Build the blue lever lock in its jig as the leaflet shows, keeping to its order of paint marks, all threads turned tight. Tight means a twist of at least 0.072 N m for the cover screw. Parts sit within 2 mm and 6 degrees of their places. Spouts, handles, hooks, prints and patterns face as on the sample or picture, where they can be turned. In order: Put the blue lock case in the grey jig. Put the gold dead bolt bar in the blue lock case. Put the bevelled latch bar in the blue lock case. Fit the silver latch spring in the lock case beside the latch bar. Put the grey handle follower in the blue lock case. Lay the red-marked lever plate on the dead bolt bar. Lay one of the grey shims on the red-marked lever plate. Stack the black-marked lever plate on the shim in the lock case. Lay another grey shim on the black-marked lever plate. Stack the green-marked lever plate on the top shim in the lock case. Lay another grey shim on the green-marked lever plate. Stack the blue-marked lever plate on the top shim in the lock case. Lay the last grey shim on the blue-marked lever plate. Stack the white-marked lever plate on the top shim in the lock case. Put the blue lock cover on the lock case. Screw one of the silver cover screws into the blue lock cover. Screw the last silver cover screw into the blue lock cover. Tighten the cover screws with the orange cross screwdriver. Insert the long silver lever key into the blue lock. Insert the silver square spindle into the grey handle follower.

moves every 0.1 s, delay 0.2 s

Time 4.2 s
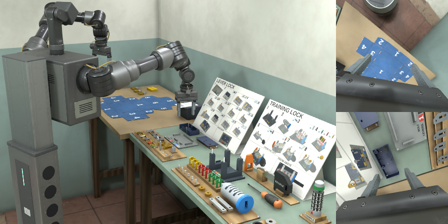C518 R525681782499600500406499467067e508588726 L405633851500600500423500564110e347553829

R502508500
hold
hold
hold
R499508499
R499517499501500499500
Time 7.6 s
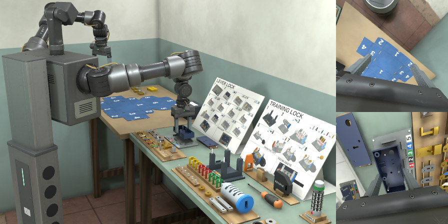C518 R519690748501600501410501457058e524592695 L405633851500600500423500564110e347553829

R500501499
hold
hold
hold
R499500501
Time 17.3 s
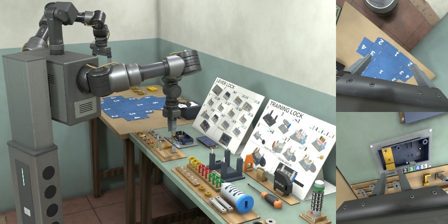C518 R505690749500600500542500409030e523592699 L405633852500600500423500564110e347553829

R496497448
R496503450
R496505458
R497507472
R498509484
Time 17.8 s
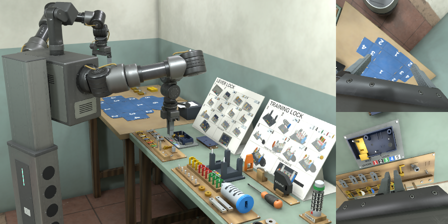C518 R503686726500600500542500409011e526589679 L405633851500600500423500564110e347553829

R499507494
hold
hold
hold
R500506500
R499513500
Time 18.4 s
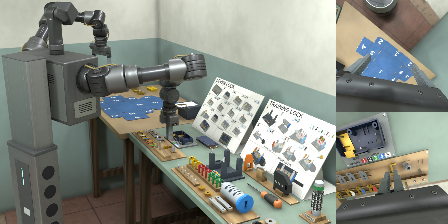C518 R503689720500600500542500409011e527592672 L405633851500600500423500564110e347553829

R499518499500499500500
R500518500
R500515500
R500510500
R500505500e501507498
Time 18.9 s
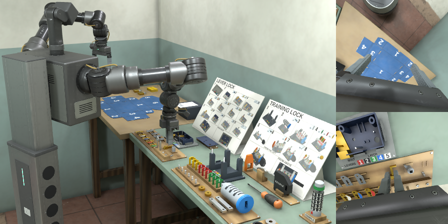C518 R502695720500600500542500409011e528596674 L405633851500600500423500564110e347553829

Re501508496
R500501500
hold
R499500500
R499500500500500500489
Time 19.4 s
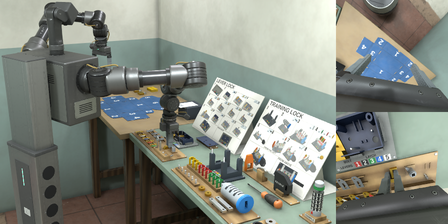C518 R502698720500600500542500409011e528600673 L405633851500600500423500564110e347554829

hold
hold
hold
R500498500
R500489500
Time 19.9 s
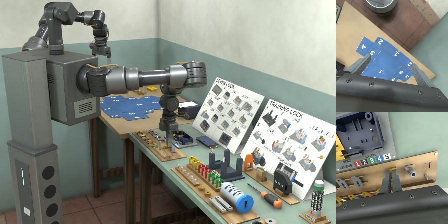C518 R502698720500600500542500409005e528600674 L405633851500600500423500564110e347553829

R501479501
R507472508
R515471517
R525481528
R531494535e498494522
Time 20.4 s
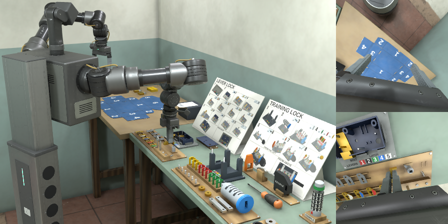C518 R503691721500600500542500409005e528595672 L405633851500600500423500564110e347553829

R530502534500501500500e497499527
R526504529e497500524
R516508517
R508509508
R503507502
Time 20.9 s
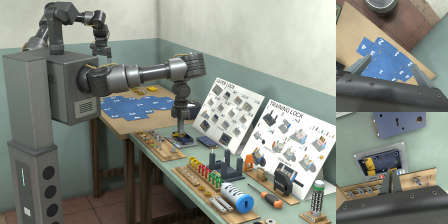C518 R517687737499600499542500409005e527592683 L405633852500600500423500564110e347553829

hold
hold
hold
hold
hold
R499501500
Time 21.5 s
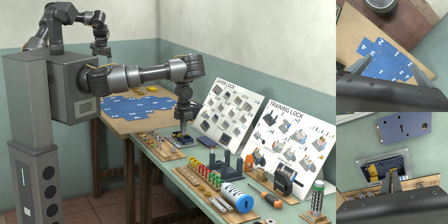C518 R519690739500600500542500409005e526594685 L405633851500600500423500564110e347553829

R499503500
R499505501
R500505500500501500500
R500505500
R500500500500500500500
hold
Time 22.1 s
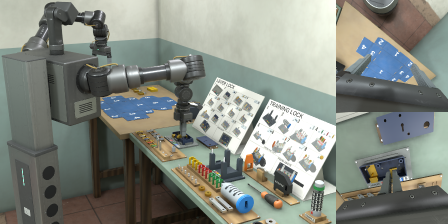C518 R519692739500600500541500409005e527595685 L405633851500600500423500564110e347553829

hold
hold
hold
hold
R500499500
R500498500
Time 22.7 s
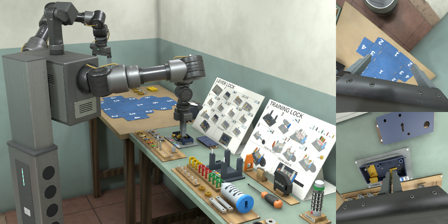C518 R519692739500600500541500409005e527595685 L405633851500600500423500564110e347553829

R500497500
R500499499
R500502499
R500504500
R500505500
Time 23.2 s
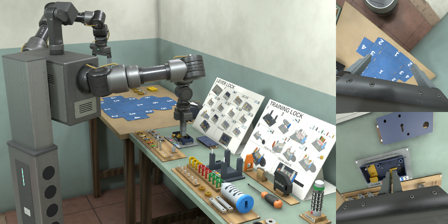C518 R519691739500600500541500409005e527595685 L405633851500600500423500564110e347553829

R500505500
R500505500
R500504500
R500504500
R500504500
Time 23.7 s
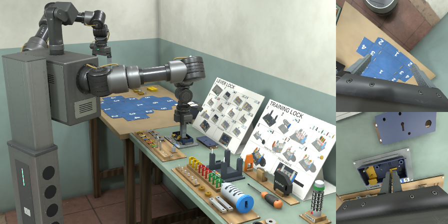C518 R519694739500600500541500409005e527596685 L405633851500600500423500564110e347553829

R499505500
R499505500
R500504500
R500503500
R500501500500499500510
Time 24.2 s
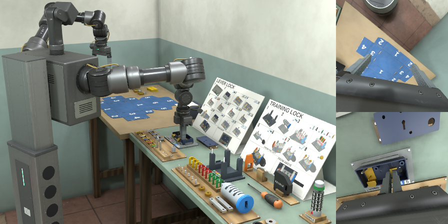C518 R519696739500600500541500409005e527598686 L405633851500600500423500564110e347553829

R500500499500499500505
R500500499500500500500
R500500500500500500500
hold
hold
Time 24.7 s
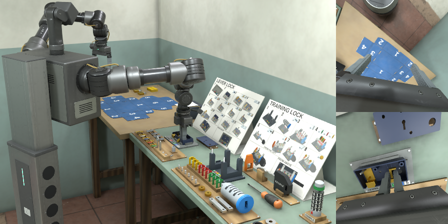C518 R519697739500600500542500409010e527598686 L405633851500600500423500564110e347553829

hold
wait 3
R500498500
R500489500
R499479498
R496471490500498500500
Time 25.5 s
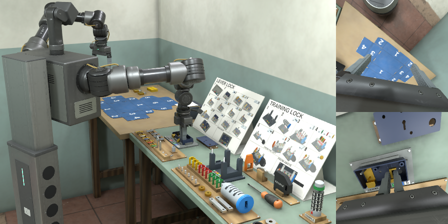C518 R519697739500600500542500409010e527598686 L405633851500600500423500564110e347553829

R493471480500496500503
R488481466500493500500
R484494456500491500500
R483501450500489500500e500501458
R483502450499489500500
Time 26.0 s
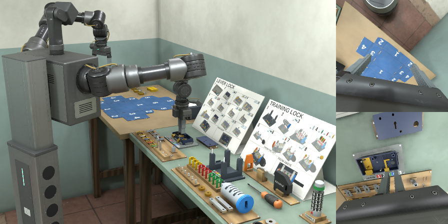C518 R516685731500600500547500412013e527592676 L405633851500600500423500564110e347553829

R482502451499490501500
R483502452500490501500
R485504457500491500500
R488507464500493500500
R492509478499496500500
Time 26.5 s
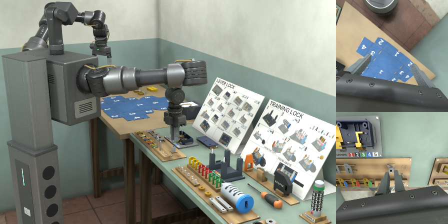C518 R508686706500600500563500422013e527594653 L405633851500600500423500564110e347553829

R496510488499498500500
R498507496
hold
hold
hold
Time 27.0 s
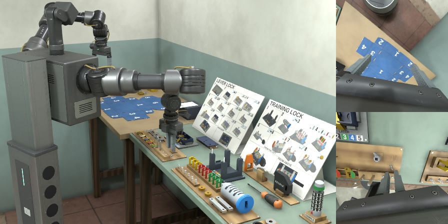C518 R504690695500600500568500427013e525599643 L405633851500600500423500564110e347553829

R500506501500502500500
R501512501500505500500
R501517501500506501500
R501518501500506500500e502506505
R500516500e502503505
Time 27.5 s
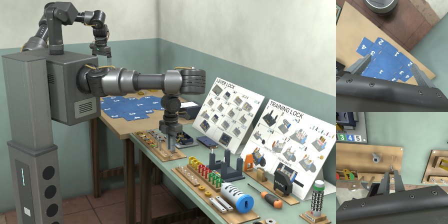C518 R504692695500600500566500425013e525600644 L405633851500600500423500564110e347553829

R500511500
R500506500
R500503500
R500501500
hold
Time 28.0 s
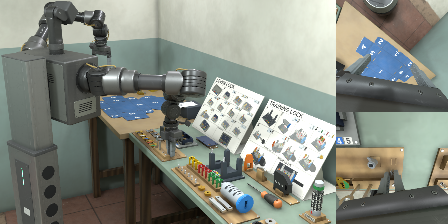C518 R504699695500600500562499421013e526602646 L405633851500600500423500564110e347553830

R500500500500500500494
hold
hold
hold
R499498500
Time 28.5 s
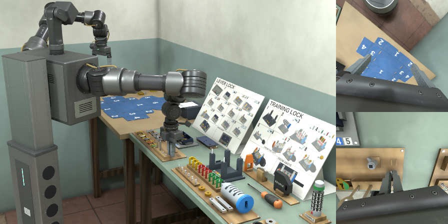C518 R504700695500600500562500421007e526602646 L405633851500600500423500564110e347553830

R499488500500500500497
R501478502
R505472512501502500500
R511473525500504500500
R517483538500505500500
R521493547500506500500e506488543
